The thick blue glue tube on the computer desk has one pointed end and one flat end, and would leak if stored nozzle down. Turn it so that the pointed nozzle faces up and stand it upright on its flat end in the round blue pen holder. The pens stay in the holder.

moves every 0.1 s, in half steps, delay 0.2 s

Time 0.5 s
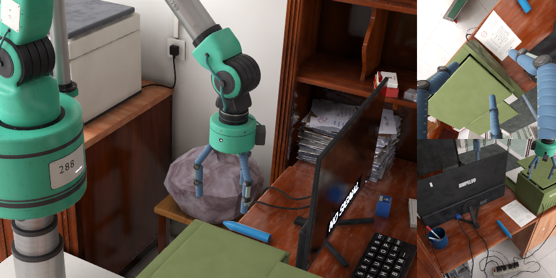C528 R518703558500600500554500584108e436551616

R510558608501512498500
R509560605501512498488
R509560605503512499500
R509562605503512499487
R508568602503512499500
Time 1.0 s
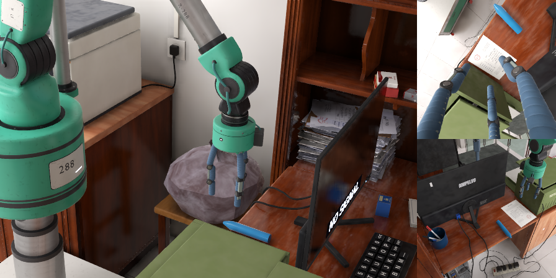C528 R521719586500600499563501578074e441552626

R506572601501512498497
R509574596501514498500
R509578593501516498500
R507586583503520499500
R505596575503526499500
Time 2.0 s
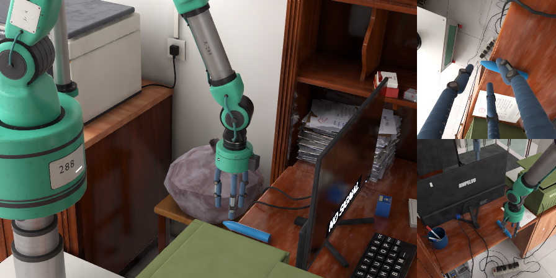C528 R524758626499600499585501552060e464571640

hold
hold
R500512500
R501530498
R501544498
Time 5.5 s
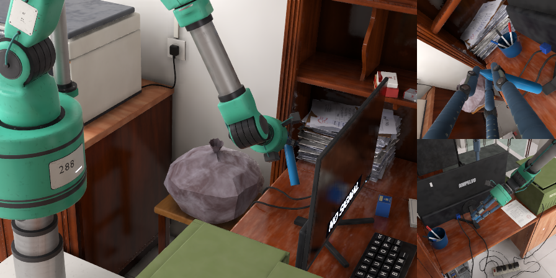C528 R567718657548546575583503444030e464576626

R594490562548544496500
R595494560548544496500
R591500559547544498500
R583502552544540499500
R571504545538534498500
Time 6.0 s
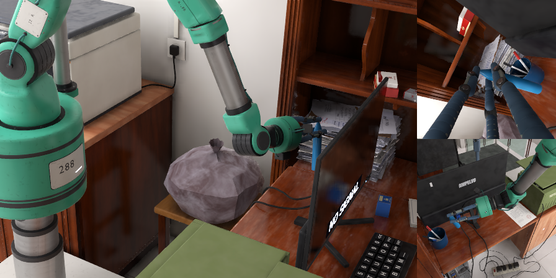C528 R591714673575515564559530425030e476589636

R552504535528526499500
R535506524518518501500
R516500513510510499500
hold
hold
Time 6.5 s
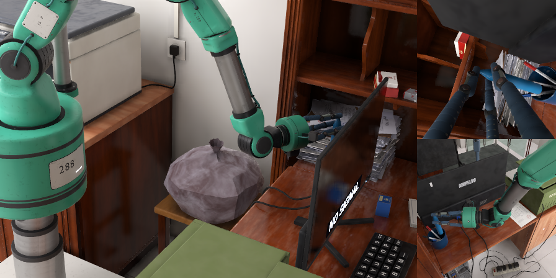C528 R606715682588501548541549423030e484600650

hold
R501518503498500499500
R498538504497500496500
R497562501497500496500
R498572499
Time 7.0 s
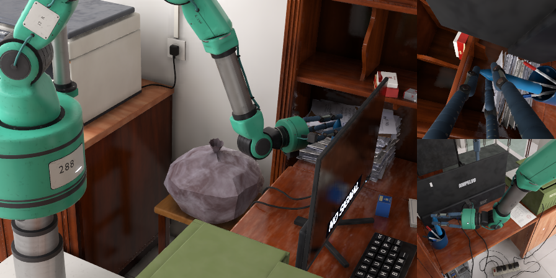C528 R606718682588500547541549423030e485601651

R496578498
R496576500
R496562500
R497548501
R500528500
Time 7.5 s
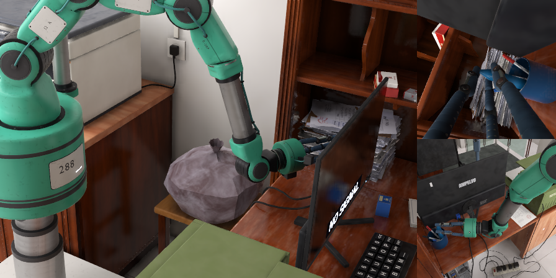C528 R605736682588499547542548423030e492617651

R500514500
R500506500
hold
hold
R500500500500500500518
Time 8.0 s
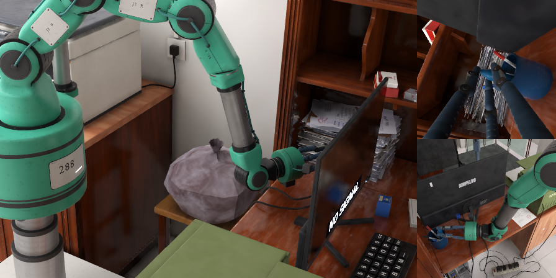C528 R605742682588499547542548423030e494624651

hold
hold
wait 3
R489498494
R472498485
R449494472
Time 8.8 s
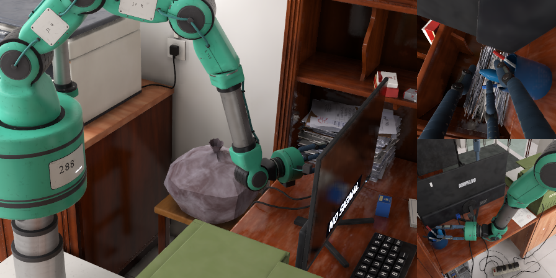C528 R605742682588499547542548423048e494624651

R430488465
R423476458500500500500
R421470457
R424462459500500500540
R425456462501500498540
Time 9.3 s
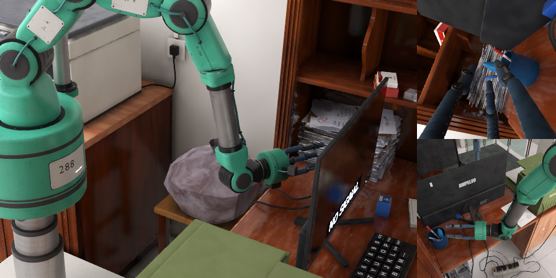C528 R592740675589499546541548422048e489618645

R435452465501498498540
R447458471501498498540
R467470482501498498540
R485486494500500500540
R499494497500500500540
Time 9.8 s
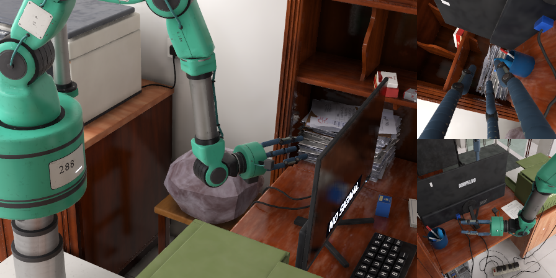C528 R574729666589499546541548422048e480605637

R500498500501500498540
R498500499501500498540
R500500500500500500540
R500498500
hold
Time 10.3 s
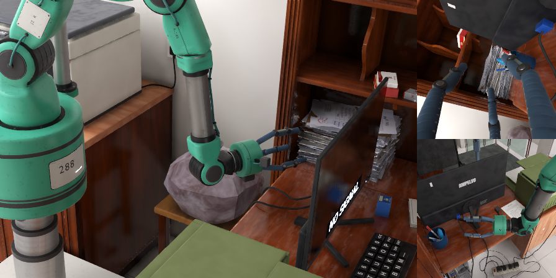C528 R572727665589499546541548422088e479604637

hold
hold
hold
hold
hold
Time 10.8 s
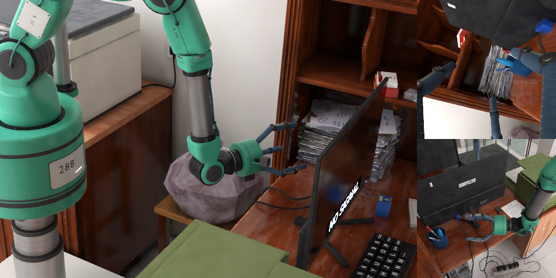C528 R572727665589499546541548422128e479603637

hold
hold
hold
hold
hold
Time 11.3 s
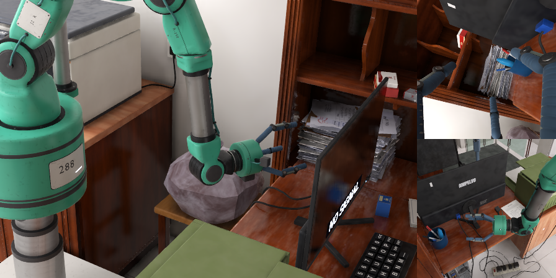C528 R572727665589499546541548422128e479603637

done
